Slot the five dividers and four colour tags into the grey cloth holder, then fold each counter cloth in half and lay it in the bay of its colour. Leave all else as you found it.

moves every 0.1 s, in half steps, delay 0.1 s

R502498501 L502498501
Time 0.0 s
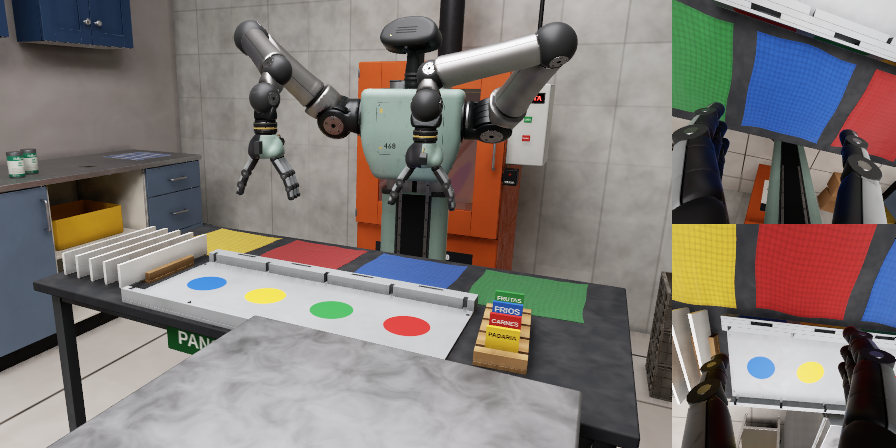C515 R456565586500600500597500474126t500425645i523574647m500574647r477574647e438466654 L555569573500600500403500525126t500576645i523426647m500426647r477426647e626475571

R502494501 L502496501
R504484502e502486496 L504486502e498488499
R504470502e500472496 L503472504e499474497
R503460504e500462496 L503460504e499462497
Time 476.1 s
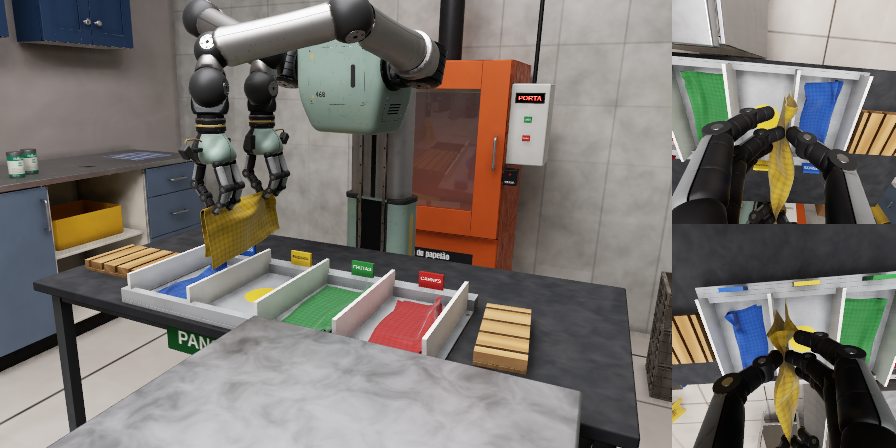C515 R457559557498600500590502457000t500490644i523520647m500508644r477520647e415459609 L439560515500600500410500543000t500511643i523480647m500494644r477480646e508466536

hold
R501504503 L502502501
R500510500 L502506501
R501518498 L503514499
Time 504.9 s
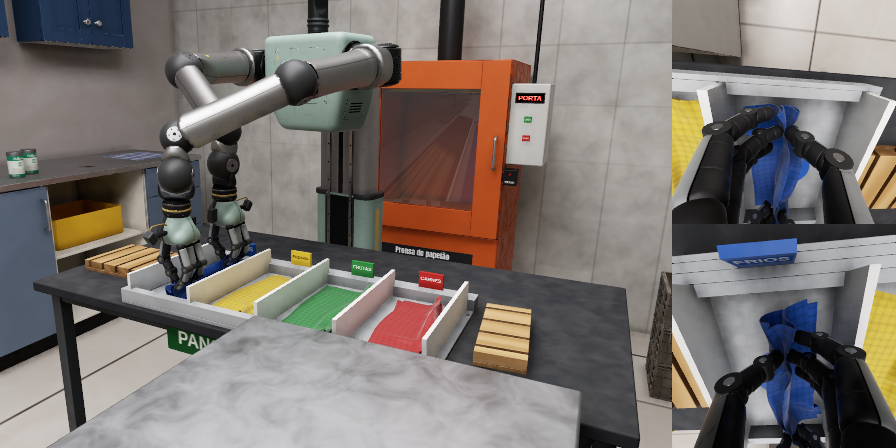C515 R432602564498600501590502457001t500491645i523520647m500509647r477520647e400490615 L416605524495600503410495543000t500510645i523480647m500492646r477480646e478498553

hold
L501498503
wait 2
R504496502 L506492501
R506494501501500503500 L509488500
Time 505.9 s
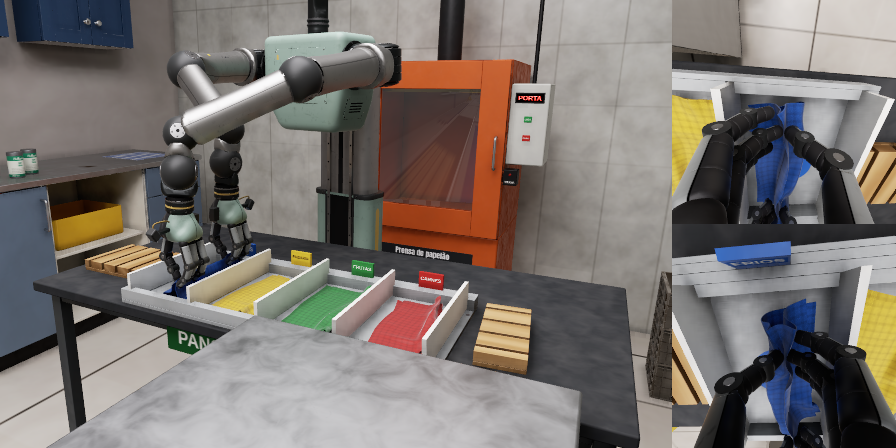C515 R433601563496600502590505457001t500491645i523520647m500509647r477520647e402490613 L418602522494600503410493543000t500510645i523480647m500492646r477480646e483495550

R507494499501500503500 L510486498501500503500
R506492501501500503500 L510488498501500503500
R506492501501500503500 L512488499501500503500
R507494499 L511488501501500503500
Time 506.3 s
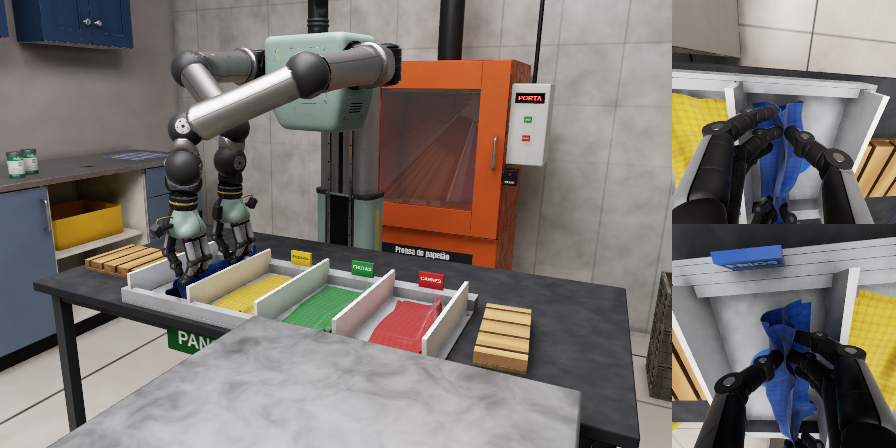C515 R435600562494600503590506457001t500491645i523520647m500509647r477520647e404489613 L419600522492600504410491543000t500510645i523480647m500492646r477480646e486494547

R504496500 L506492501
hold
hold
R498498504
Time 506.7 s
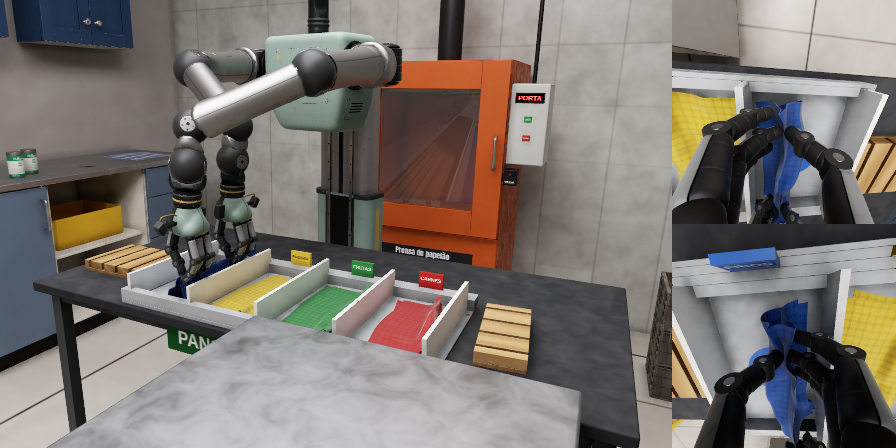C515 R436600562493600503590507457001t500491645i523520647m500509647r477520647e406489612 L421599521491599504410490543000t500510645i523480647m500492646r477480646e488493546

hold
hold
R498498504
L501496503
hold
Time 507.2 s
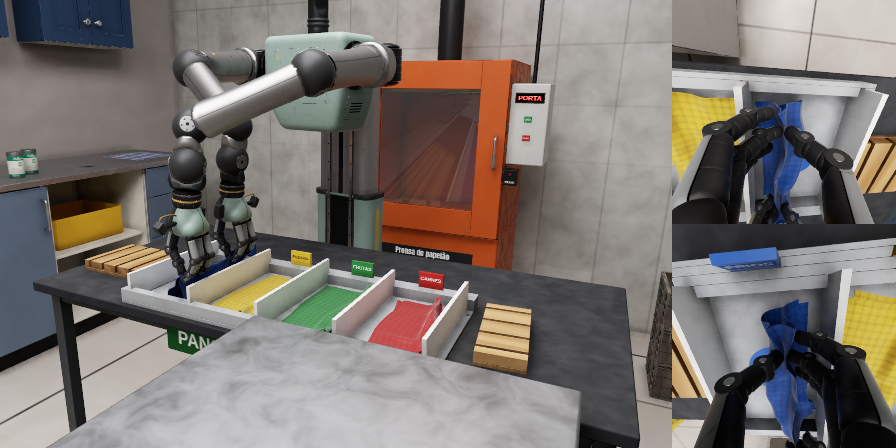C515 R435599562493600503590507457001t500491645i523520647m500509647r477520647e405489612 L421599521491599505410490543000t500510645i523480647m500492646r477480646e488493546

hold
hold
R497500505503500504500 L497502505501500503500
R492504507504500506500 L491504509504500506500
R491506509503500508500 L491506509504500506500
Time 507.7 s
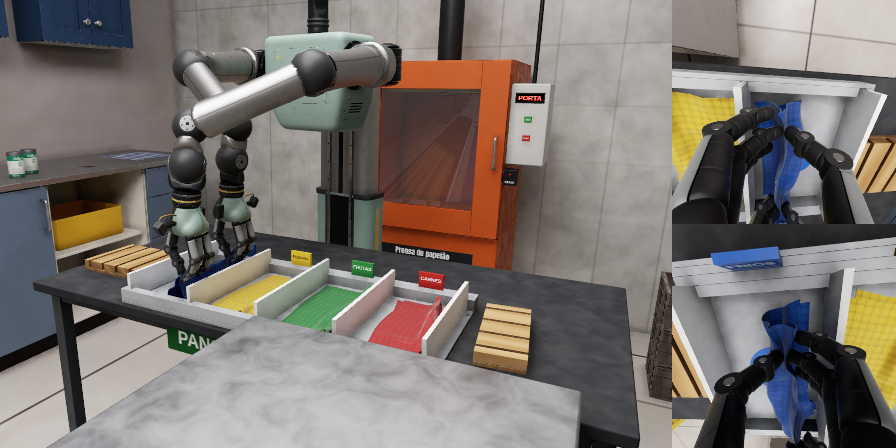C515 R435600562493600504590508457001t500491645i523520647m500509647r477520647e406489612 L420599521490599505410489543000t500510645i523480647m500492646r477480646e488493546

R491506509503500508500 L492506507504500506500
R490504506504500506500 L489506508503500508500
R489504508504500506500 L489506508503500508500
R491506509503500508500e512518497 L489506508504500506500
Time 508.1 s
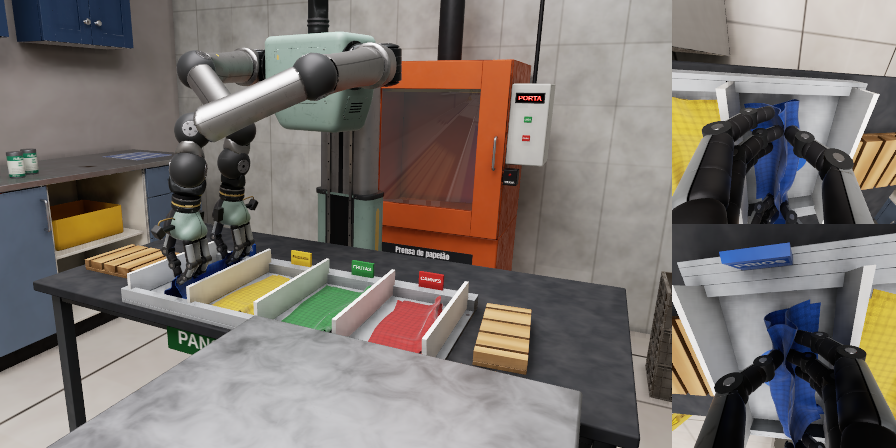C515 R432601563487599506589514457001t500491645i523520647m500509647r477520647e409490611 L418601522485599508411483543000t500510645i523480647m500492646r477480646e489495545

R491506509503500508500e513520495 L489506510504500506500
R489504508504500506500e512514497 L489506510503500508500
R489504508504500506500 L491506509503500508500
R489506508503500508500 L491506509504500506500
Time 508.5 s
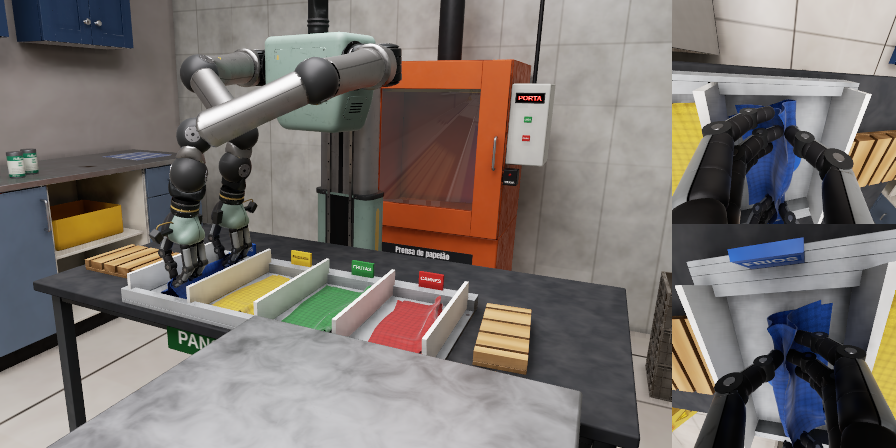C515 R430603564482598509588521458001t500491645i523520647m500509647r477520647e411493610 L415603524479597511412477542000t500510645i523480647m500492646r477480646e491498545

R492506507503500508500 L489504508504500506500
R495502506
hold
L500498504
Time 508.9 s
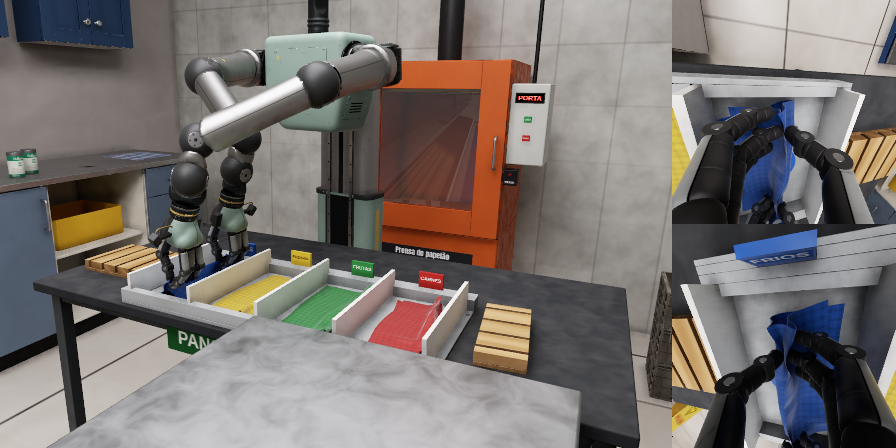C515 R429604565477597511587525458001t500491645i523520647m500509647r477520647e414494610 L413604525476596512413473542000t500510645i523480647m500492646r477480646e491499545

hold
hold
hold
R496502505501500503500 L497502505502500505500
R492506507503500504500 L494506508505500509500
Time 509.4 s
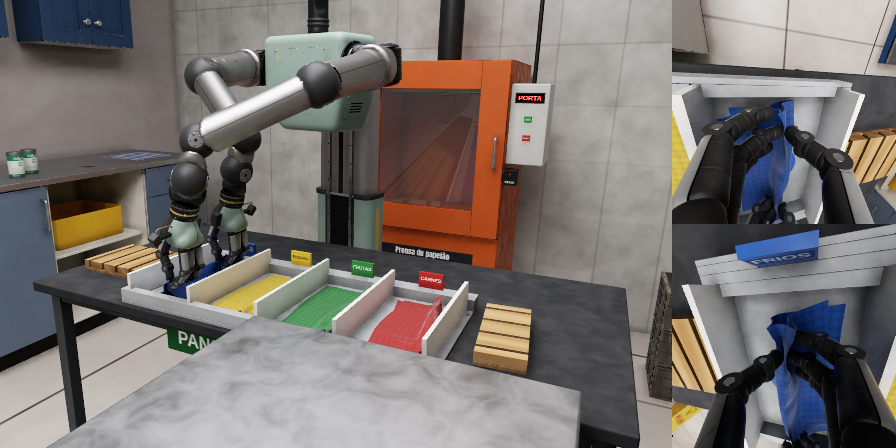C515 R428604565477597511587525458001t500491645i523520647m500509647r477520647e413494610 L413604525475596513413472542000t500510645i523480647m500492646r477480646e491499545

R492506507503500504500 L492506507504500511500
R492506507502500505500 L490506506504500511500
R492506507502500505500 L491506509506500510500
R492506507502500505500 L491506509506500510500
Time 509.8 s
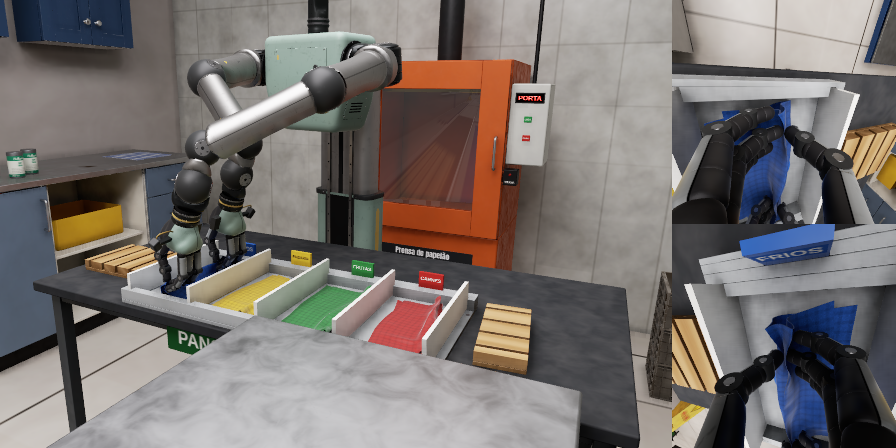C515 R426606566474596513586529459001t500491645i523520647m500509647r477520647e415495609 L411606526468593516416464540000t500510645i523480647m500492646r477480646e494502544

R489506508502500505500 L490506506504500511500
R492506507502500505500 L492506507504500511500
L497502507
R498500504
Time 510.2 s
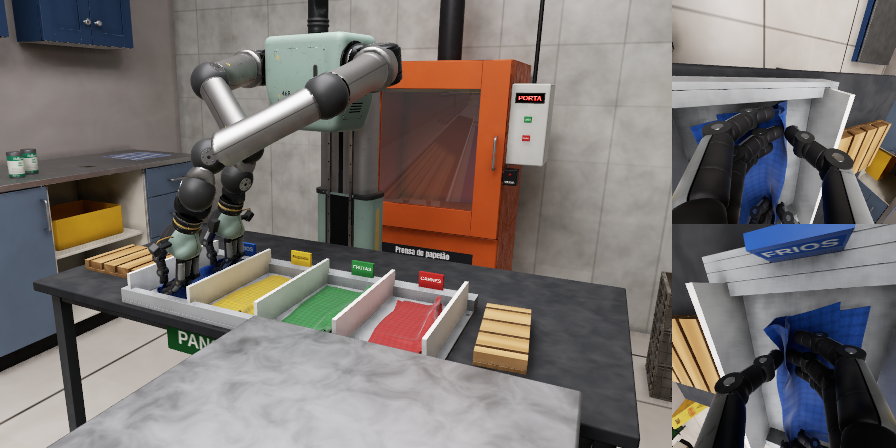C515 R425607567470594515585533459001t500491645i523520647m500509647r477520647e418497609 L409608527462590519419457539000t500510645i523480647m500492646r477480646e496505544

hold
hold
R500498504
hold
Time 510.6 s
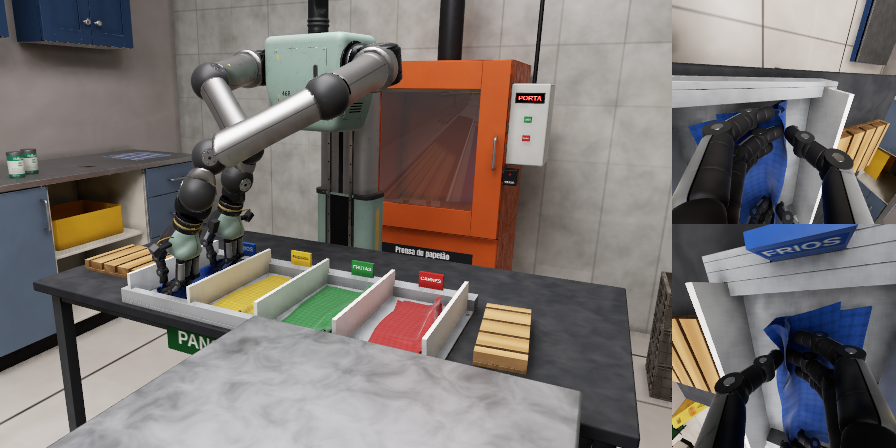C515 R424607567470594515585533459001t500491645i523520647m500509647r477520647e418497609 L408608527461590519419457539000t500510645i523480647m500492646r477480646e496505544

L499498502
L498498504
hold
hold
L501498503
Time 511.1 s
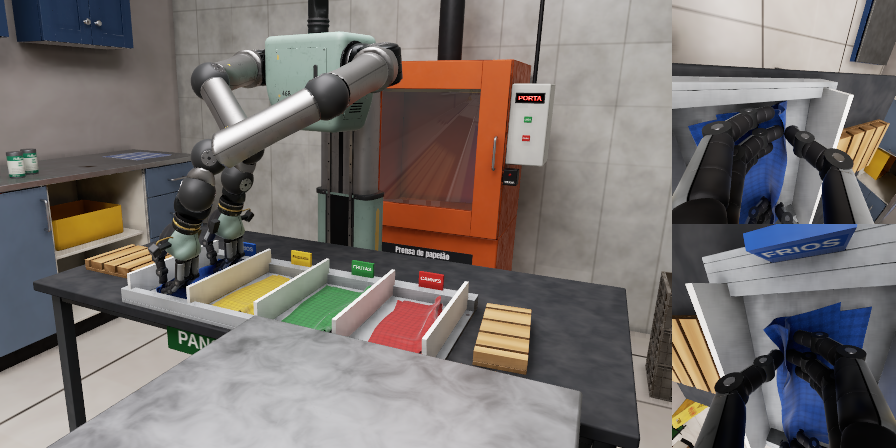C515 R424607567470594515585533459001t500491645i523520647m500509647r477520647e418497609 L408608527461590519419457539000t500510645i523480647m500492646r477480646e496505544

hold
R500498504497500496500 L501498503497500496500
R500500504494500490500 L501500503492500489500
R498500504489500486500 L498500504488500483500
R499498502487498485500 L499500506487500480500
